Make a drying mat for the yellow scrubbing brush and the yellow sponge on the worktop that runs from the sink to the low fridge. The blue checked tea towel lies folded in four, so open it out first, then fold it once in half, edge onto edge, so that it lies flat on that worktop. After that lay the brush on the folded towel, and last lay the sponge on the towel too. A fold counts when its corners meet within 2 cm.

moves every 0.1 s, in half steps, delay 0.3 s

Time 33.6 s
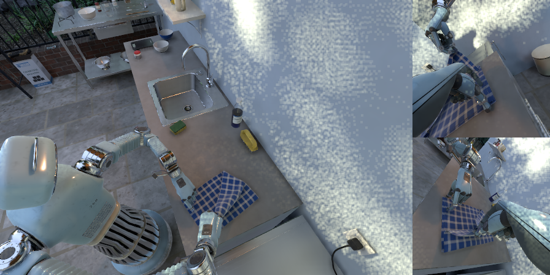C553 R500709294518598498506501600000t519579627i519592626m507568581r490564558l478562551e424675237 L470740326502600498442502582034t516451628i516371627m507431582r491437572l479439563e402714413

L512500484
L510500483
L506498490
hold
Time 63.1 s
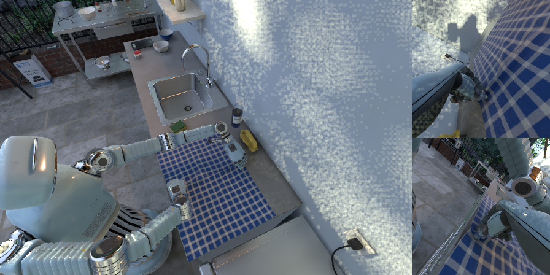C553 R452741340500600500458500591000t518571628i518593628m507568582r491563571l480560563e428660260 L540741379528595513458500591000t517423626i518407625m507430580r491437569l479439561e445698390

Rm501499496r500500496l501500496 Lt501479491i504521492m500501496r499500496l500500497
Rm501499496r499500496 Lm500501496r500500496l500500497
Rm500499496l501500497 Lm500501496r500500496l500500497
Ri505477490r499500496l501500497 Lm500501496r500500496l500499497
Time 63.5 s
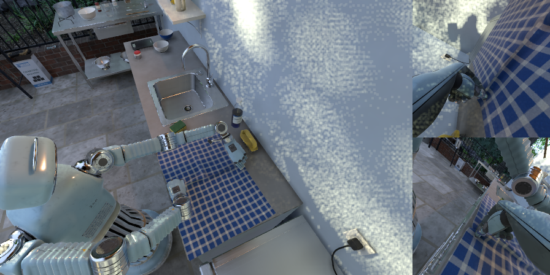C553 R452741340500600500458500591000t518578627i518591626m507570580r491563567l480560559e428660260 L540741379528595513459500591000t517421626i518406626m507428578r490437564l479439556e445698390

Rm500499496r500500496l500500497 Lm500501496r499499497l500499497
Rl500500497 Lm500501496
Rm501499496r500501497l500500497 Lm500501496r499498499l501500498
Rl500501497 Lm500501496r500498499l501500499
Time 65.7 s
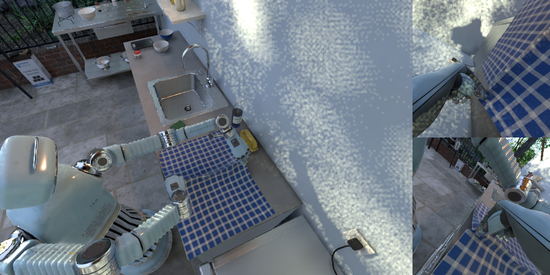C553 R454722336501600500458500591000t518579626i519591626m507572577r490565558l478563551e426649257 L542723375528595513458500591000t517422626i518406626m507427569r490435556l478437549e447692391

R521420452512510500500m500499496 L520420454489490491500
R521422452512508500500 L521422452489490491500m501503499e510484492
R520422454512508500500e476470465 L521422452491490492500
R521424452509510501500m500499496e477472468 L520420454491492492500t500486495i502513496
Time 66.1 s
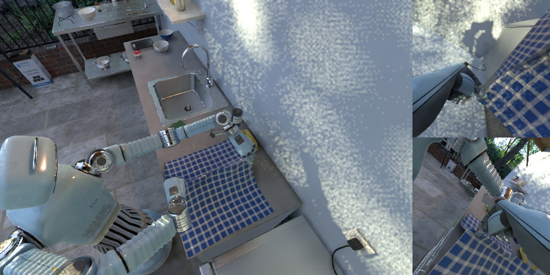C553 R459702326502600509466492594000t518579626i519591626m507572576r490565558l478563551e421639243 L547702364533594508452510587000t517422627i518406627m507426568r490435557l478438551e449688388

R521422452509510501500e479478469 L520420454491492492500t500487495i502511497
R521422452509508501500 L520422454491492492500
R520422454510508499500m500499496 L520422454491490492500
R519424456510508499500 L520424454491490492500
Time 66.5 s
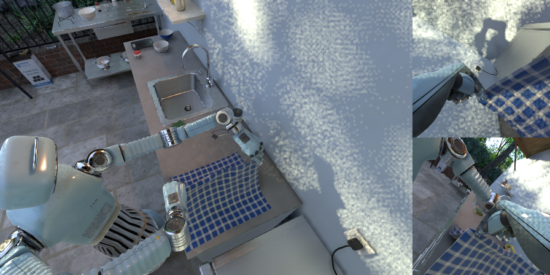C553 R464685316503599517473485595000t518578626i519591626m507572574r490565558l478563551e416633235 L552685354537593504447518583000t517422627i518406627m507426568r490435557l478438551e453682384

R518430457509508501500 L518428457491492492500
R518438462507508500500m500499497 L517436464492494493500
R513450470507506500500m500499497 L513448470494494494500i502512496
R509462477504504500500 L509462477496496495500i501511497
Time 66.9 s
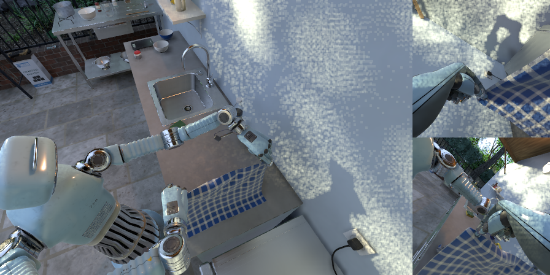C553 R468670307505597523478479595000t518578627i519591626m507572572r490565558l478563551e413631231 L557671345541591501443525578000t517422627i519406627m507427569r490435557l478438551e456677380

R506476485 L506474485498498496500
R503488495502502501500m500499497
L498496499
R498500499500500500500
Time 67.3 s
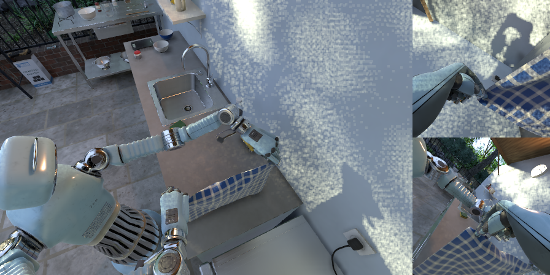C553 R471660301506596527481475595000t518578627i519591626m507572571r490565558l478563551e411629229 L560660339544590499441530575000t517422627i518406627m507427569r490435557l478438551e459672374

R498500499m500498498
L500500500
hold
hold
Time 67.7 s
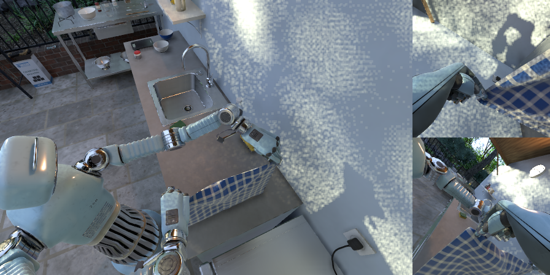C553 R471659301506596527482474595000t518578627i519591626m507572570r490565558l478563551e411629229 L560659338545589499441531575000t517422627i518406627m507427569r490435557l478438551e459671374

hold
hold
hold
L498498499500498500500
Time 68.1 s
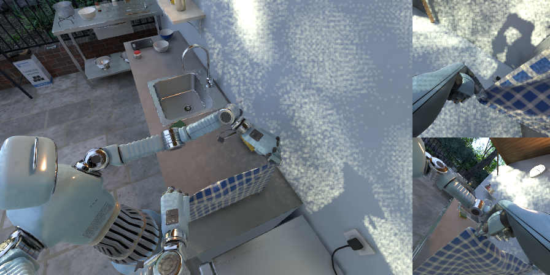C553 R471660301506596527482474595000t518578627i519591626m507572570r490565558l478563551e411629229 L560660338545589498441531575000t517422627i518406627m507427569r490435557l478438551e459671374

hold
hold
hold
hold
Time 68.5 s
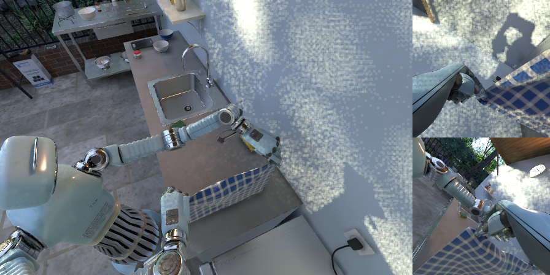C553 R471660301506596527482474595000t518578627i519591626m507572570r490565558l478563551e411629229 L560660338545589499440531574000t517422627i518406627m507427569r490435557l478438551e459671374

hold
hold
hold
hold
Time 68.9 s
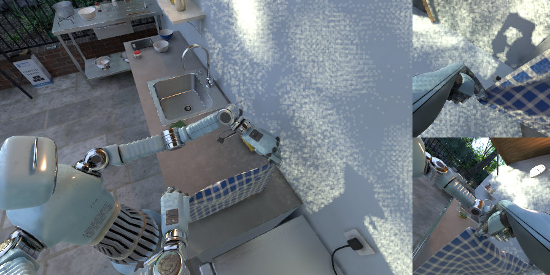C553 R471660301506596527482474595000t518578627i519591626m507572570r490565558l478563551e411629229 L560660338545589499440531574000t517422627i518406627m507427569r490435557l478438551e459671374

hold
hold
hold
hold
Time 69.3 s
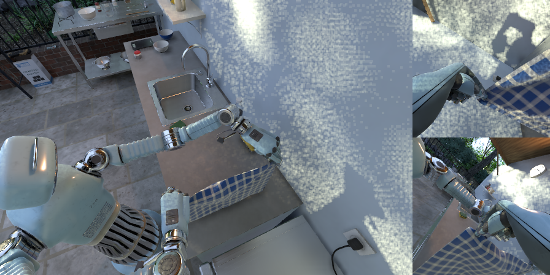C553 R471660301506596527482474595000t518578627i519591626m507572570r490565558l478563551e411629229 L560660338545589499440531574000t517422627i518406627m507427569r490435557l478438551e459671374

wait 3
R494498510 L494500510
R489498522501498498500 L488500523503502499500
R484498535 L483498536
R481498544501498498500 L481496544502500501500
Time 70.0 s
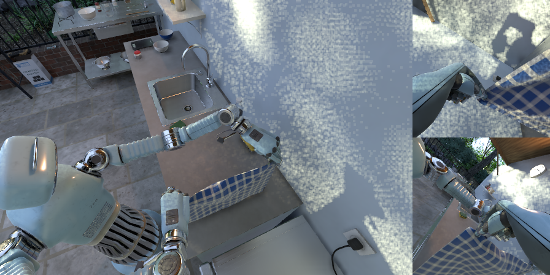C553 R471660302505596527482474595000t518578627i519591626m507572570r490565558l478563551e411629229 L560660339545589499440531574000t517422627i518406627m507427569r490435557l478438551e459671374

R475498555501496498500 L476498553503500502500
R471498564501496498500 L472498563504500500500
R467498576501494498500e502482529 L468498574504502500500t500486495i502512496
R462498584501494498500 L464498584506502501500t501484494i503515495
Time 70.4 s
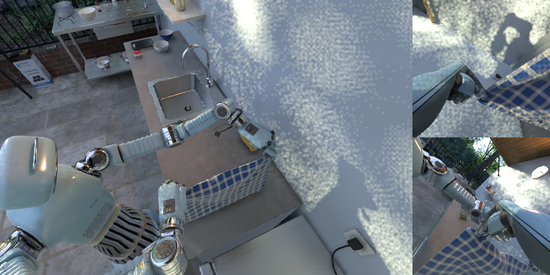C553 R468659310506596528480474594000t518578627i519591626m507572570r490565558l478563551e411628230 L556659347545589500441529575000t517422627i518406627m507427569r490435557l478438551e457672378

R460500590501494498500 L460498590506502501500t500482493i503517494
R459498592502494497500 L458498594506502501500t501479491i504520492
R458498594502494497500 L458498594508500502500t500478490i502522491
R457498593502494497500t500521490m500498498 L459498592508500502500t500476489i502524490
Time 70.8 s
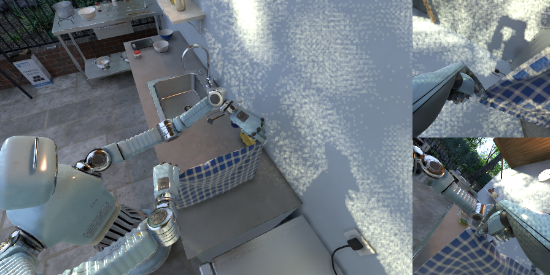C553 R459659329506596528475474593000t518578627i519590626m507572570r490565558l478563551e411623238 L548659366545589504442526577000t518422627i520406627m507426568r490435557l478438551e451672390

R459498589502494497500 L461498589506502501500
R462498584501494498500 L464498584506502501500
R467498576501494498500 L468498574506500501500
R471498564502494497500m501499497 L471498564506500501500
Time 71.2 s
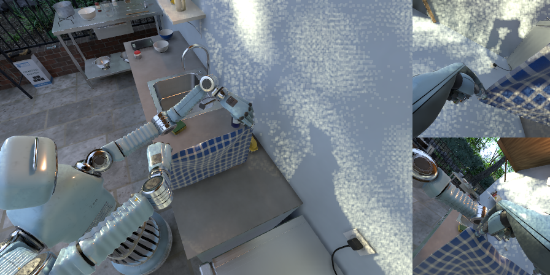C553 R451659350507596529469475592000t518578627i519590626m507571570r490565558l478563551e413621249 L540659387545589508442522579000t517421626i519406627m507427568r490435557l478438551e444669399

R477498551 L476498553
R480498542503498499500 L480498542503500502500
R483498532503498499500 L484498530t502478490i504523491
R488498523 L488498523t501482492i503518493m500502499r500499499l500499499
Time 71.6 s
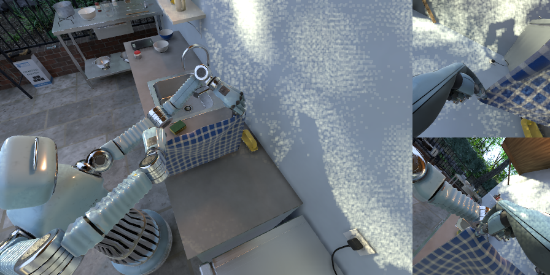C553 R444659365507595529465475590000t518578626i519590626m507572570r490565558l478563551e414621260 L534659402544589510443519580000t517421626i519406627m507427568r490435557l478438551e440664403

R494498510 L493498512502500501500t500486495i502514496m500502498r500499498l500499498
Lt501488496i502511497r500500499l500500499
R499498497 Lm501503499l501500500
Lt501487495r500500501
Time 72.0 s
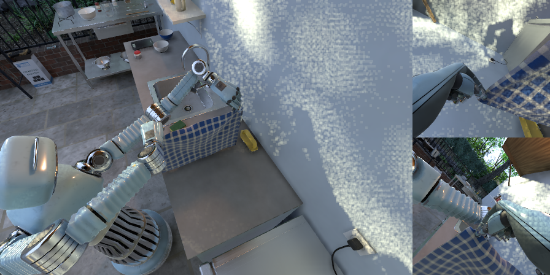C553 R442659370507595530464474590000t518578626i519590626m507572570r490565558l478563551e414621263 L531659408544589511443518580000t517422626i518406627m507427568r490435557l478437550e439662403

Ll501500501
hold
hold
R497498498
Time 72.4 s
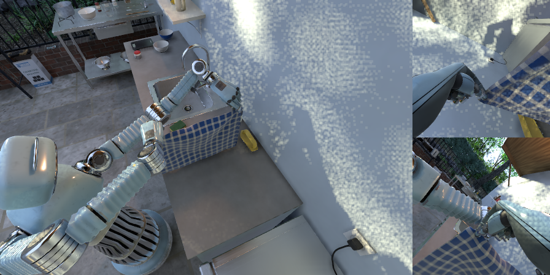C553 R442659370507595530465474590000t518578626i519590626m507572570r490565558l478563551e414621263 L531659408543589512443517580000t517422627i518407627m507427568r490435557l478437550e439661403

hold
hold
hold
Lr499500501
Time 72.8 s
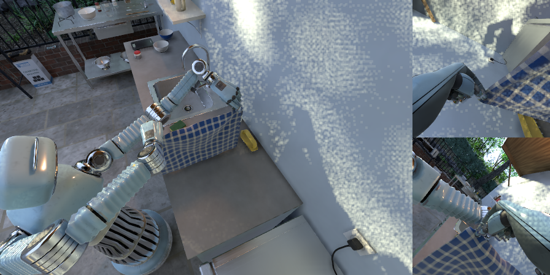C553 R442659370507595530465474590000t518578626i519590626m507572570r490565558l478563551e414621263 L531659408543589512443517580000t517422627i518407627m507427568r490435557l478437550e439661403

R498498499500498500500
hold
R498500499500500500500
hold
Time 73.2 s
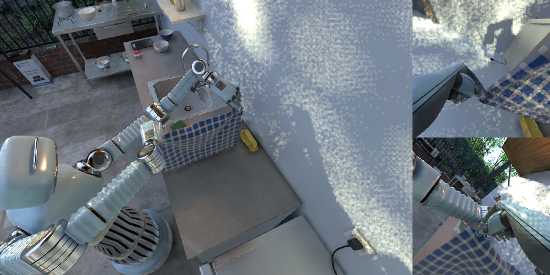C553 R442659370507595530464474590000t518578626i519590626m507572570r490565558l478563551e414621263 L531659408543589512443517580000t517422627i518407627m507427568r490435557l478437551e439661403

hold
hold
hold
hold
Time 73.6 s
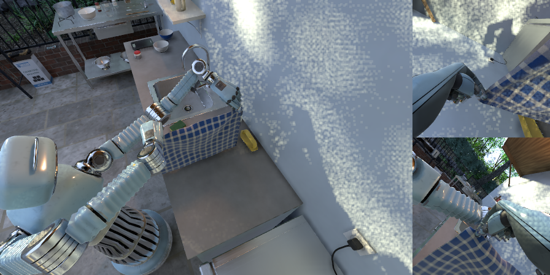C553 R442659370507595530464474590000t518578626i519590626m507572570r490565558l478563551e414621263 L531659408543589512443517580000t517422627i518407627m507427568r490435558l478437551e439661403

hold
hold
hold
hold
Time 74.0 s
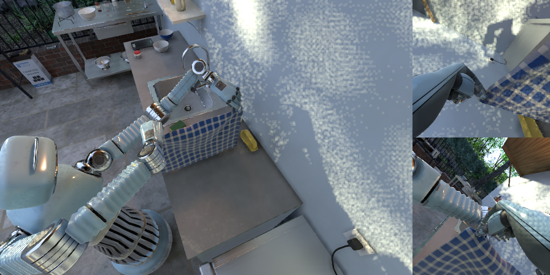C553 R442659370507595530464474590000t518578626i519590626m507572570r490565558l478563551e414621263 L531659408543589512443517580000t517422627i518407627m507427568r490435558l478437551e439661403

hold
hold
hold
hold
hold
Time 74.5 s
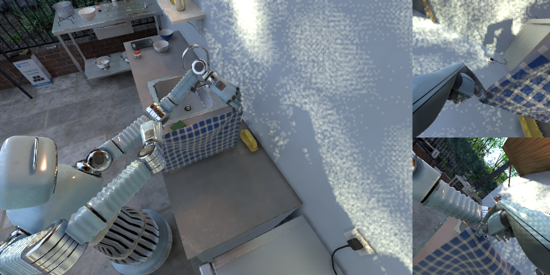C553 R442659370507595530464474590000t518578626i519590626m507572570r490565558l478563551e414621263 L531659408543589512443517580000t517422627i518407627m507427568r490435558l478437551e439661403

hold
R508512482 L508512482502500501500
R518526462 L520526463
R529538443 L529540443503500502500
R533548433 L534548432503500502500
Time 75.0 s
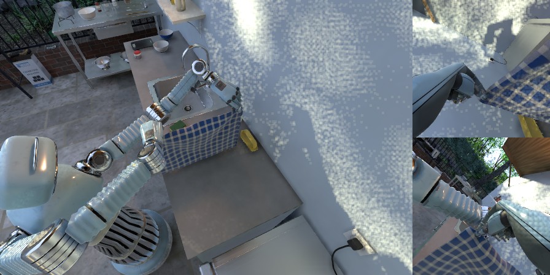C553 R442659370507595530464474590000t518578626i519590626m507572570r490565558l478563551e414621263 L531659407543589512443517580000t517422627i518407627m507427568r490435558l478437551e439661403

R532560431e512528456 L532558431503500502500
R528566433e512530460 L530566434504500500500
R528568437498500499500e512536460 L528570437504500500500
R525572438497498498500e512540463 L526572436503500502500
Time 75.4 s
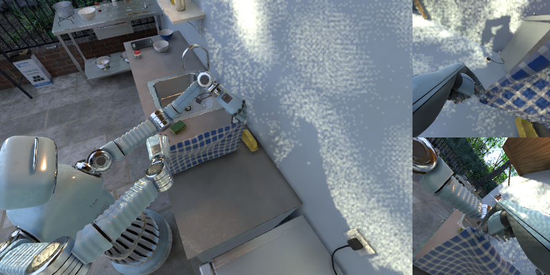C553 R449671356507595531464474590000t518578626i519590626m507572570r490565558l478563551e417627253 L539670393541590515442514580000t517422627i518407627m507427568r490435558l478437551e442673401

R525572438497498498500 L524570435503500502500
R525572438 L525572438503500502500
R525572438498500499500 L524572440503502502500
R525574438 L525572438504502500500
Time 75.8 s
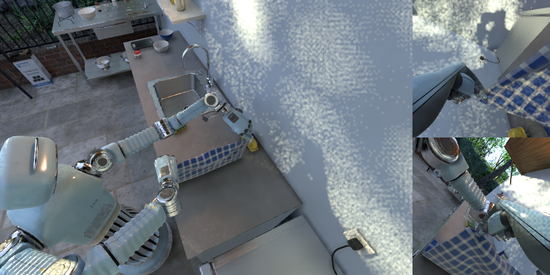C553 R455686342508595529463475590000t518578626i519590626m507572570r490565558l478563551e420636244 L545686379540590518442510581000t517422627i518407627m507427568r490435558l478437551e444684397

R524572440497500498500 L525572438504500500500
R524572440 L523572437503500502500t500485495i502512496
R524572440 L523572437503500502500t501483494i503515495
R525574438498500499500 L525572438503500502500t501481492i503517493
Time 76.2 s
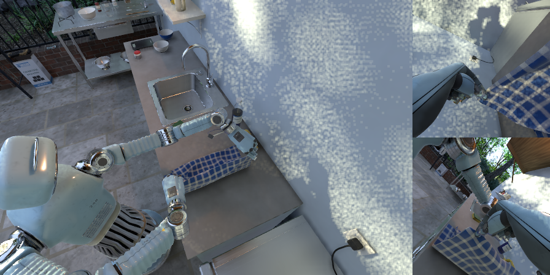C553 R461702329509595529463476590000t518578626i519590626m507572570r490565558l478563551e422646237 L550703366539590520442506581000t517422627i518407627m507427568r490435558l478437551e446692391

R525572438 L525572438503500502500t500483494i501515495
R524572440497498498500 L523570437504500500500t499482492i500517493
R525570438 L523570437504500500500t501479491i503520492
R526568436 L526568436504500500500t502477490i505522491
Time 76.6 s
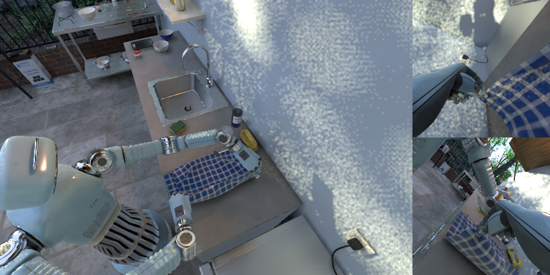C553 R466719315509596528463477590000t518578626i519590626m507572570r490565558l478563551e422658233 L556719353536590523442503581000t517422627i519407627m507427568r490435558l478437551e450698382

R527560435498500499500 L526560432t502475489i505525489m500505501
R527548435 L526546432503500499500
R521532445 L521530445502500497500
R515518463 L514516462m501503499
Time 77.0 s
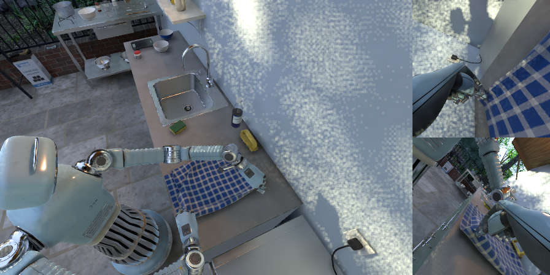C553 R472733301510596527462479590000t518578626i519590626m507572570r490565558l478563551e423670233 L562734338536590526442500581000t517421626i518406627m507426568r490435558l478437551e454701370

R507508481 L507506481
L501502494t501479491i504520492r500500499
Lt501483493i503516494m501502498r500499498l500500498
Lt500487495i502511496
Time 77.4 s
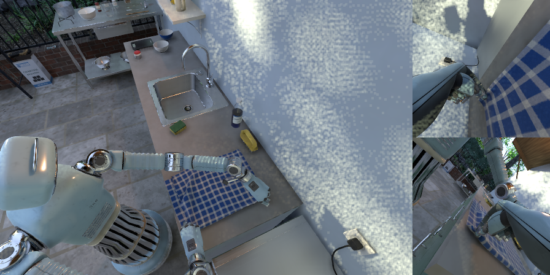C553 R476738292510596527462479590000t518578626i519590626m507572570r490565558l478563551e423676235 L565739329537589526442500581000t517421626i518407627m507427568r490435558l478437551e456700361

R500498500 Li502511497r500500499l501500499
Lm501503499r500501501l501500501
L500498500
L502496501
hold
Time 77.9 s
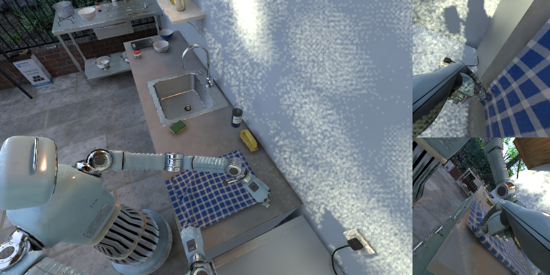C553 R476738292510596526462479590000t518578626i519590626m507572570r490565558l478563551e423676235 L565739329537589526442500581000t517422627i519406627m507427568r490435556l478437549e456700361

hold
L497500501
hold
Rt500518492i503482493m500498499r500500501l501499501 Lt500489496i501509497m501503500r500500502l501501501
Rt500507497i501497498m500499501r500498504l501499504 Lt499498499i499498499m501504505r500500504l501500502
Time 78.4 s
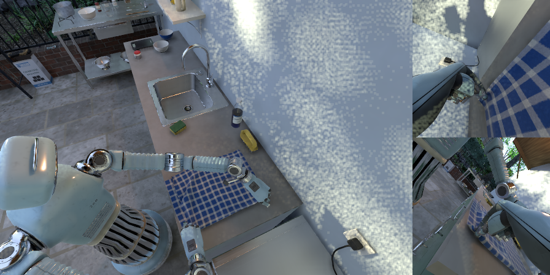C553 R476738292510596526462479590000t518578626i519590626m507572570r490565558l478563551e423676235 L566738330537589526442500581000t517422627i519406627m507428568r490435557l478437550e456699361

Rt499497500i498515502m500498505r500500507l502498508 Lt500504500i498486501m501505509r500500507l501501506
Rt499493500i497521502m500496509r500499508l501499509 Lt499510500i497482501m500502508r500501507l501501507
Rt499491500i497522502m500497509 Lt498509500i498484501r500501506
Rt499490501i499511500r500500503l501499504 Lt498507500i499493500m500498504r500500503
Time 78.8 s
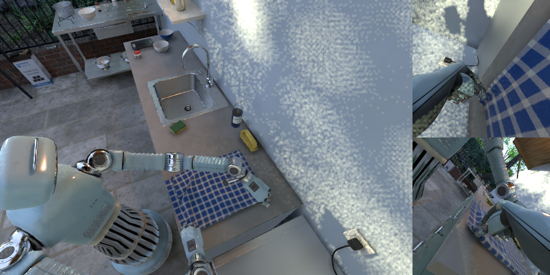C553 R476738292510596526462479590000t518578627i519591626m507571570r490564559l478562552e423676235 L565738330537589526442500581000t517422627i519406627m507428569r490435559l478438551e456700361

Rt499491501i500503500m500501503r500500503l501500502 Lm500500505r500500503l501500502
Rt499495501i500499500m500501502 Lr500500503l501500502
Ri500498500r500500503 Lm500501503l501500502
Lt500499498r500500502l501500502
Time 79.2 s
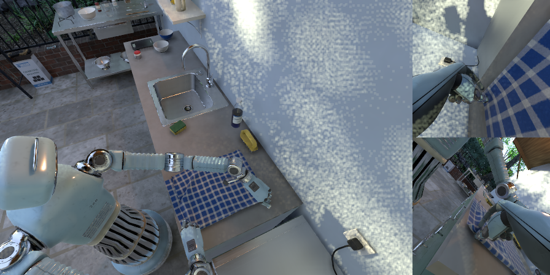C553 R476738292510596526462479590005t517569627i516614628m507568580r490563567l479560561e423676235 L565738330537589526442500581005t517431627i516388628m507430577r491436566l479439558e456700361

Rt501505498r500500502 Lr500500502l501500502
Rt500504498 L500500500
Lr500501502l501500501
hold
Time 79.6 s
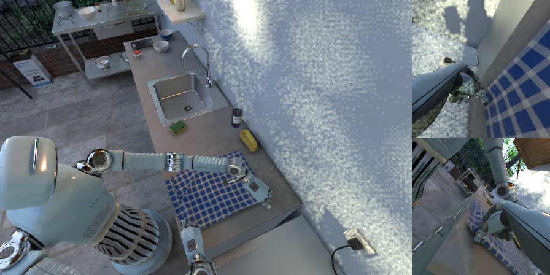C553 R476738292510596526462479590013t516562628i516612628m507570582r491563571l479561562e423676235 L565738330537589526442500581009t517435627i516388628m507430581r491436570l479439561e456700361

R500500493496502500500 L502500492
R499502478490502497500 L509502480498496496500
R499500467486504496500 L516500470496492495500
R496496463483508497500 L516494465493490496500
